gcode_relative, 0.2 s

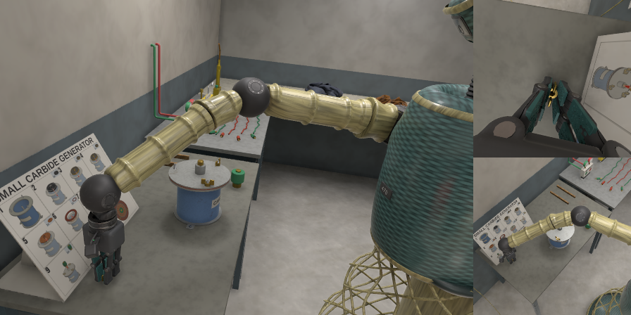R 931 110 19, 0 0 -100, 93 -36 0, 13. Camera 698 770 660, -9 -91 -41, -99 5 10

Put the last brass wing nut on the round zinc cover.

G91 G1 X-0.9 Y-2.3 Z18.9 A0.0 B0.0 C0.0 S0.0
